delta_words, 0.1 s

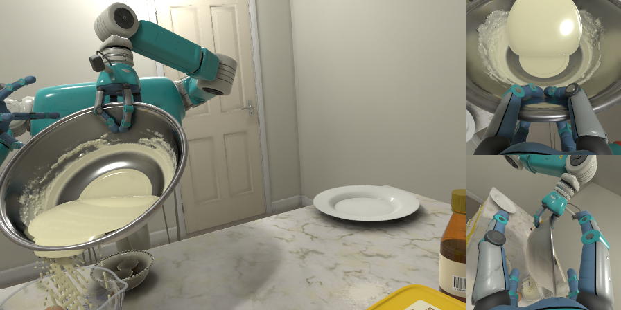R -411 41 724, 99 7 -9, -9 -10 -99, 126, tips 0 -73 123, 72 0 123, 0 72 123, -72 0 123. L -228 82 696, -2 96 -29, -77 -20 -60, 8, tips 0 11 119, 10 0 119, 0 -10 119, -10 0 119. Camera 393, -2 22 98, 100 10 0

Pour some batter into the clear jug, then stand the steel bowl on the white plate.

R up 1 away 1 tipaway 0 L up 4 tipnear 3 close 8t500483487i473500476m500528476r528500476
